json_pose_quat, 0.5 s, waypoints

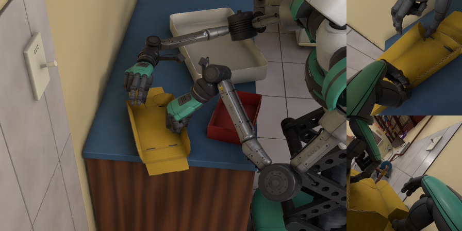R 641 -42 55, 19 69 -70, 18 68 71, 62, tips 15 8 125, 24 85 126, 6 85 125, -10 40 66, -22 39 60. L 521 40 21, -1 0 -100, -99 -13 1, 0, tips 15 -38 124, 23 -50 124, 5 -49 123, -10 -42 56, -22 -42 51. Base. Camera 554 1113 981, -1 -76 -65, -100 2 -1
{"right": {"position": [0.641, -0.042, 0.055], "rotation": [0.053, 0.120, 0.915, 0.381], "gripper": 0.062, "thumb": [0.015, 0.008, 0.125], "index": [0.024, 0.085, 0.126], "middle": [0.006, 0.085, 0.125], "ring": [-0.010, 0.040, 0.066], "little": [-0.022, 0.039, 0.060]}, "left": {"position": [0.521, 0.040, 0.021], "rotation": [0.004, 0.752, -0.659, -0.002], "gripper": 0.000, "thumb": [0.015, -0.038, 0.124], "index": [0.023, -0.050, 0.124], "middle": [0.005, -0.049, 0.123], "ring": [-0.010, -0.042, 0.056], "little": [-0.022, -0.042, 0.051]}, "base": [0.000, 0.000, 0.000]}

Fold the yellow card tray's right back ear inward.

{"right": {"position": [0.658, -0.005, 0.043], "rotation": [0.038, 0.087, 0.919, 0.383], "middle": [0.006, 0.086, 0.125], "ring": [-0.010, 0.041, 0.066], "little": [-0.021, 0.038, 0.060]}, "left": {"position": [0.519, 0.040, 0.008], "rotation": [0.008, 0.750, -0.661, -0.009], "thumb": [0.017, -0.061, 0.115], "index": [0.021, -0.042, 0.121], "middle": [0.005, -0.041, 0.119], "ring": [-0.011, -0.043, 0.056], "little": [-0.021, -0.042, 0.051]}, "base": [0.000, 0.000, -0.001]}
